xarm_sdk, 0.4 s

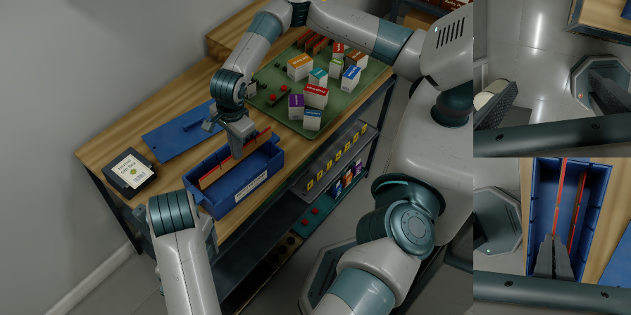R 522 53 149, 0 -1 -100, 94 -35 0, 2. L 391 450 271, 0 0 -100, 9 -100 0, 128. Base. Camera 116 669 1087, 34 -51 -79, -88 -47 -8
right.set_servo_cartesian([521.9, 53.4, 148.8, -180.0, 0.4, 69.4])
right.set_gripper_position(12)
left.set_servo_cartesian([391.2, 449.9, 271.0, -180.0, 0.1, 4.9])
left.set_gripper_position(850)
base.move(0.0, 0.0, 0.0)

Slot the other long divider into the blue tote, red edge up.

right.set_servo_cartesian([521.2, 55.2, 143.7, -179.9, 0.2, 70.0])
right.set_gripper_position(0)
left.set_servo_cartesian([391.1, 449.5, 271.3, -179.9, 0.0, 4.9])
base.move(0.1, 0.1, 0.0)
